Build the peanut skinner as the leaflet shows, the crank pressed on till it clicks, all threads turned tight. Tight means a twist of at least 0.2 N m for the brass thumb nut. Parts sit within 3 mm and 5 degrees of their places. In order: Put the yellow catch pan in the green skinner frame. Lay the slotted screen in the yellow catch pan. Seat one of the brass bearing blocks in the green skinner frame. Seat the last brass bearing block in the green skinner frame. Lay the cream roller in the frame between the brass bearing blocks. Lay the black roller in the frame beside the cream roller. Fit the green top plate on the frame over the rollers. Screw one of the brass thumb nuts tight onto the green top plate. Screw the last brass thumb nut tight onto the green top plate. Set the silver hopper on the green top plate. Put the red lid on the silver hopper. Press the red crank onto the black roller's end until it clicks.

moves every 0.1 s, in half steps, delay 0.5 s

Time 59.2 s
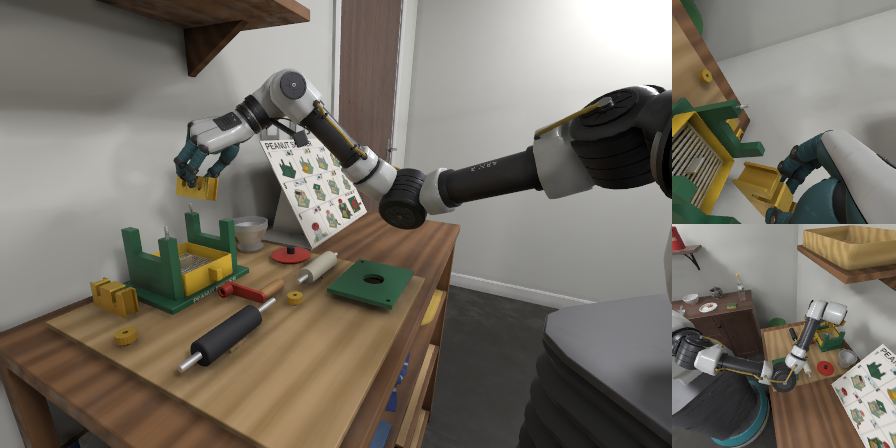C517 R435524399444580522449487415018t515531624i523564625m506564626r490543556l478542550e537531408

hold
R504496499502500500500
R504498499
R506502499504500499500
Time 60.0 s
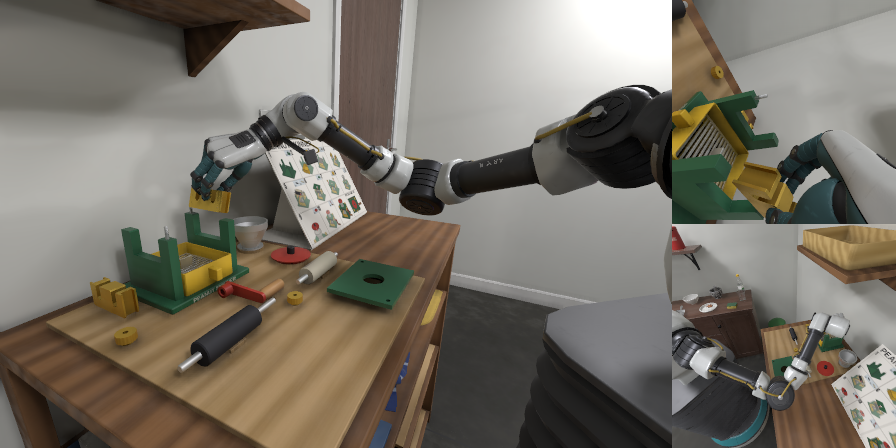C517 R437531403443580518450484415018t515531624i523564625m506564626r490543556l478542550e547528417

R501498496
R500494494502500500500
R502494491
R500496490507500496500
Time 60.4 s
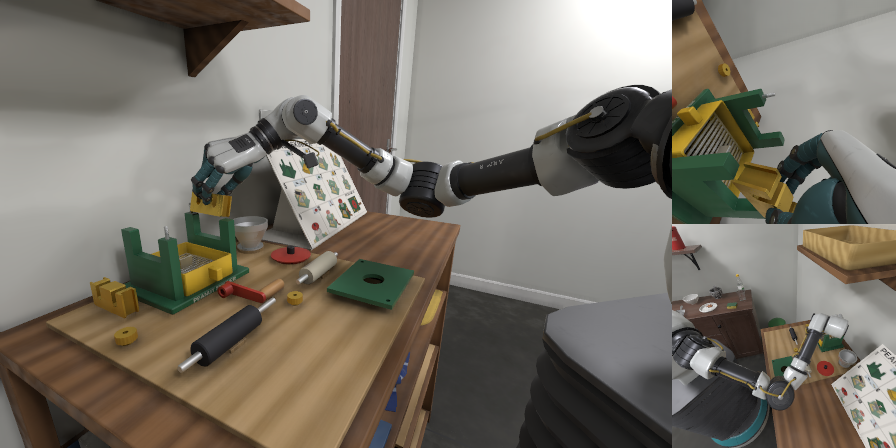C517 R437533403444580520450486415018t515531624i523564625m506564626r490543556l478542550e547529416

R499498488513500493500
R499500488518500491500
R499502488522500490500
R499506488524500490500
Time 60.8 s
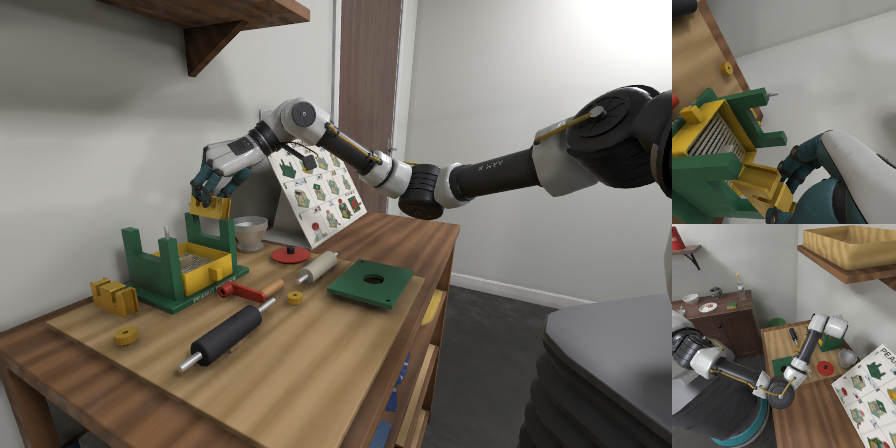C517 R437533403444580521450487415018t515531624i523564625m506564626r490543556l478542550e546530415

R500508490522500488500
R502516493515500492500
R503520497507500496500
R506522500
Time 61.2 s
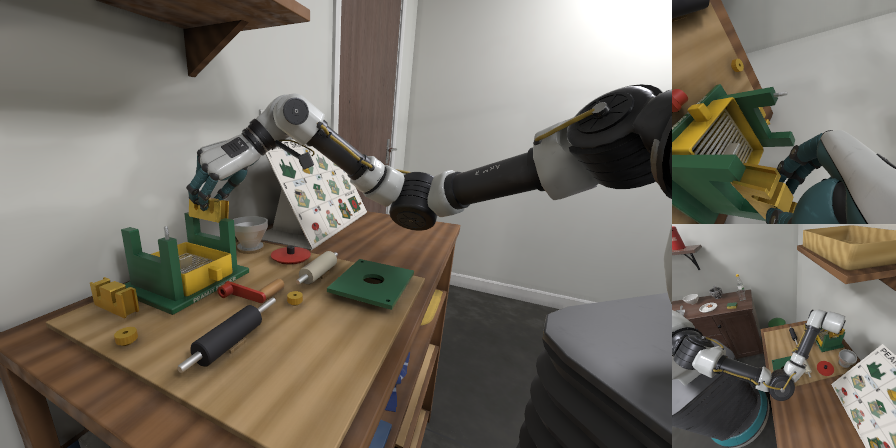C517 R436535401448581529449498414018t514531624i523564625m506564626r490543556l478542550e541534409

R504520499
R504514499
R504508499t500525490
hold
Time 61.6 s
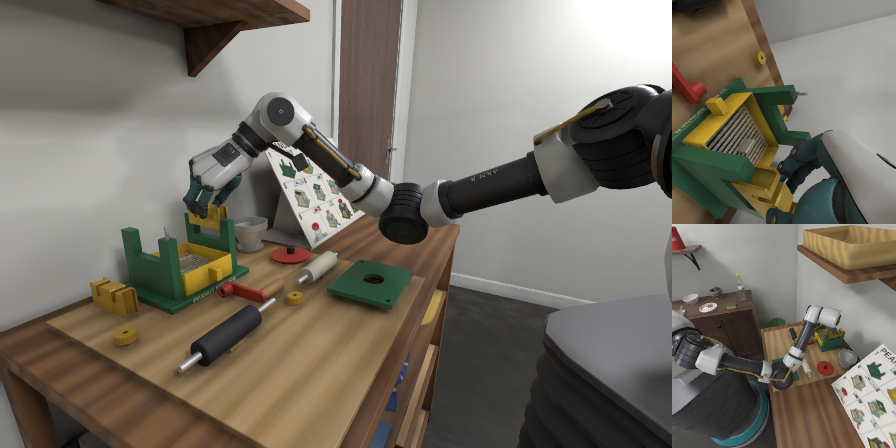C517 R436538400453579539449512415018t514531624i523564625m506564626r490543556l478542550e534538400

hold
R501496498t500519493i499489496m500488495
Rt500507498i500496499m500496499
Rt500499500i500501500m500501500
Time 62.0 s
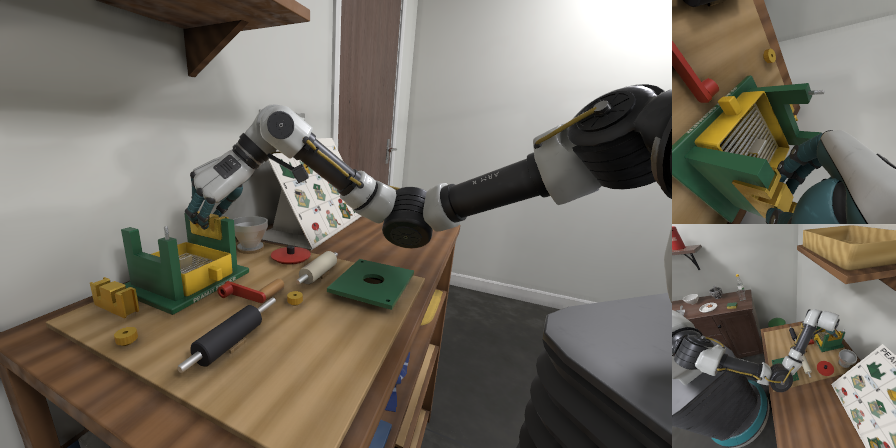C517 R436543400454579539450513415018t514531624i523564625m506564626r490543556l478542550e536540400

R504496499t500497500i500504500m500503500
Rt500496500i500505500m500505500
Rt500491500i500509500m500508499r500498503l500499503
R503496497t500493500i500505500m500506499r500498506
Rt500496500i500502500m500503500r500499504l501498506
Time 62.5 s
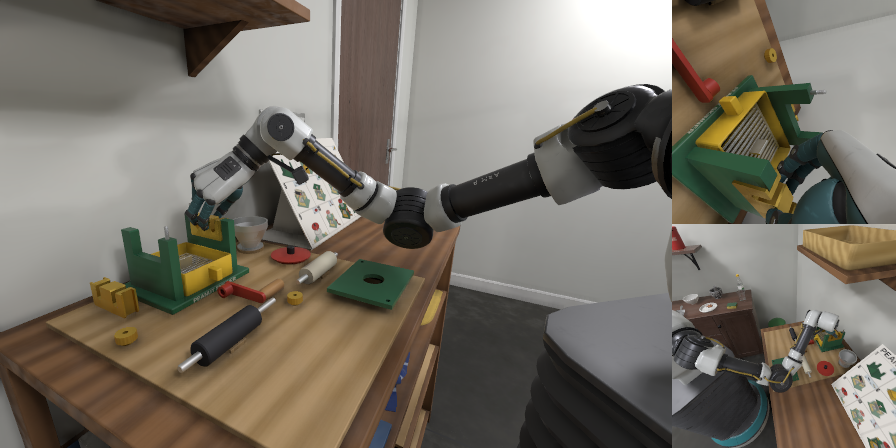C517 R436544400454579539449513415019t514530624i524564625m506564626r490543556l478542550e536541400

Rr500500502l500499503
R503494497r500500502
R505490497l500500502
R507482494r500500502
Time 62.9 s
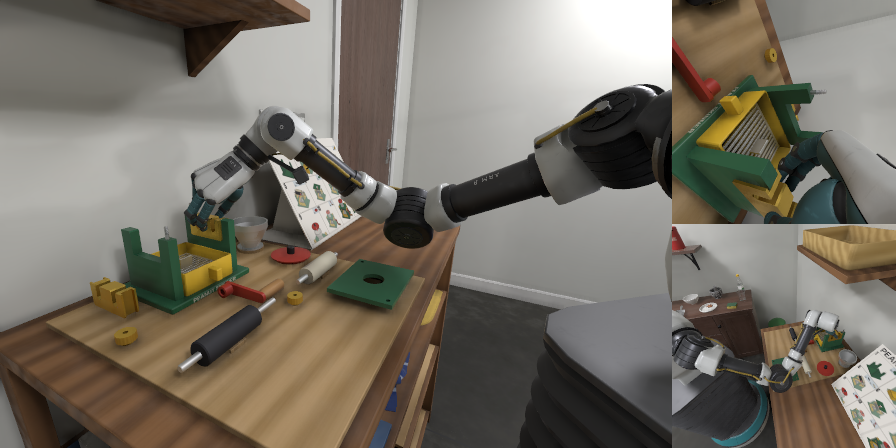C517 R436544401454579539449513415030t514525624i524570625m506570626r490542557l478541551e536540400

R508476492r500500502
R504468483r500500502l501500502
R497466470500500498500r500500502
R484466451499500496500
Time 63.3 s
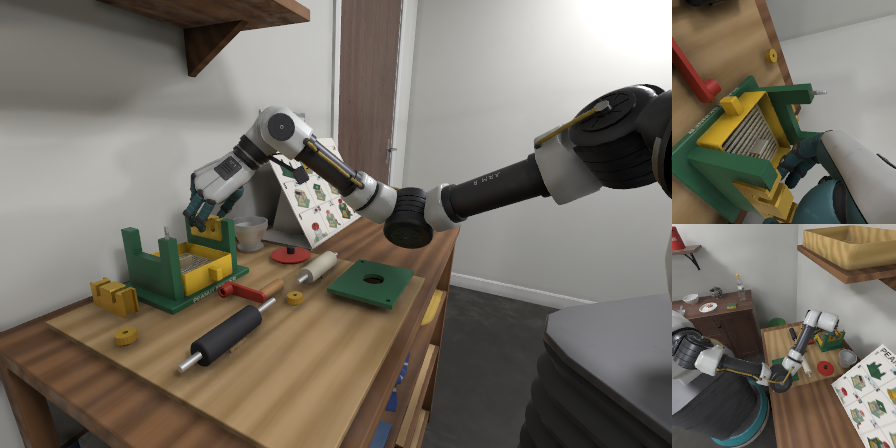C517 R436543400454579539449513415036t514521624i524572625m506573626r490541561l478540556e536541400

R472472437499502494500r500499501
R462482421497502495500r500499501
R455494412497502495500t501500500
R451506409496500493500
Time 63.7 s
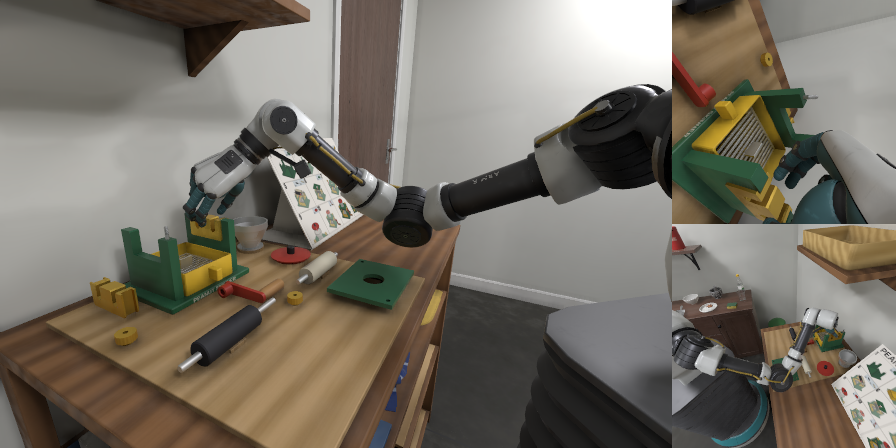C517 R437540399454579539449513415036t514521624i524572625m506573626r490541564l478540558e535540400

R451516411498502492500
R454530415498502492500
R458540422497502495500
R466544436497500495500
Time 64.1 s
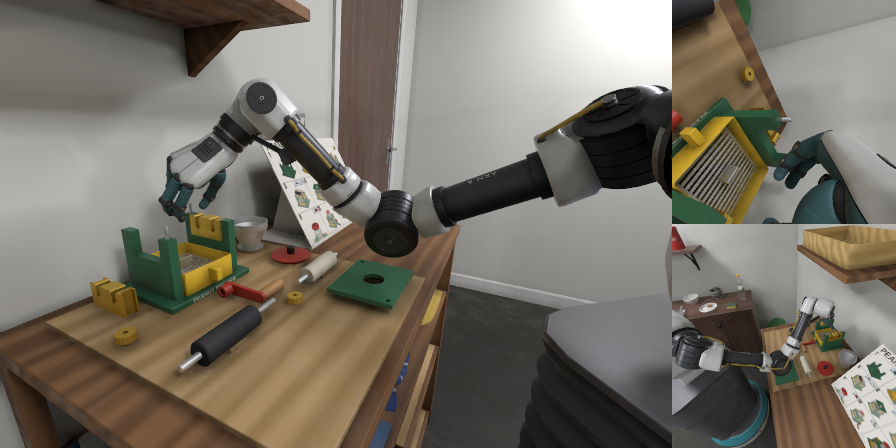C517 R431535387457582538449513415036t514521624i524572625m506573626r490540566l479540559e524539384

R473542451497500497500
R484534467
R493524481500502500500
R500510492
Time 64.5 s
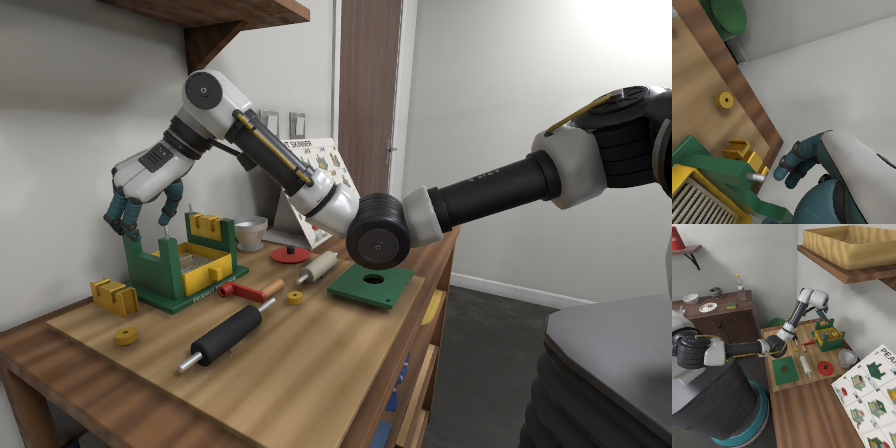C517 R421539369462585537449514415036t515521624i524572625m506573626r490540566l479540559e515536364

R503502495500500500500
hold
R502496500
R502496500
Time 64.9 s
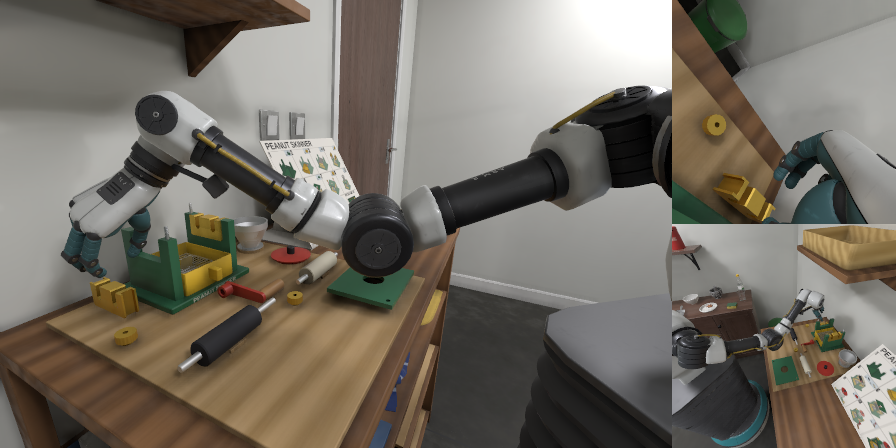C517 R415548359465587535449514415036t515521624i524572625m506573626r490540566l479540559e513534355

hold
hold
R499508502
R494520508
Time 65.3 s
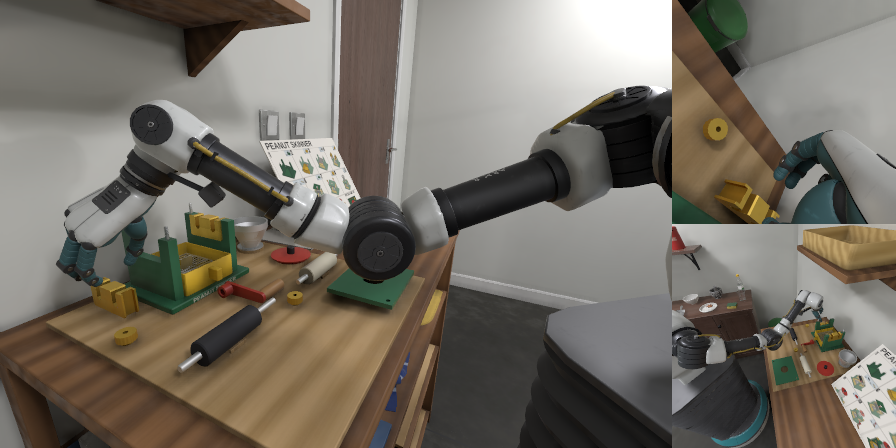C517 R415550358465587535449514415036t515521624i524572625m506573626r490540566l479540559e513534354

R487534516
R486540518498502500500
R487538516
R490528511500500500500
R493516506
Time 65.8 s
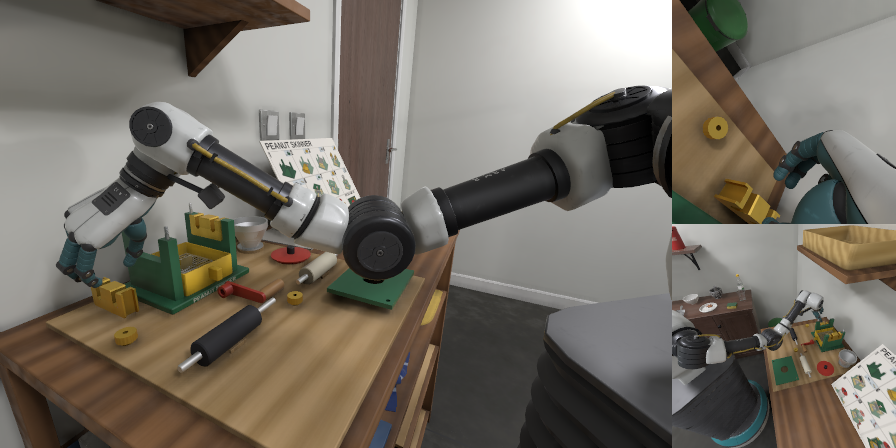C517 R414552358465587535449514415036t515521624i524572625m506573626r490540566l479540559e513534354

R499506502
R502502501
hold
hold
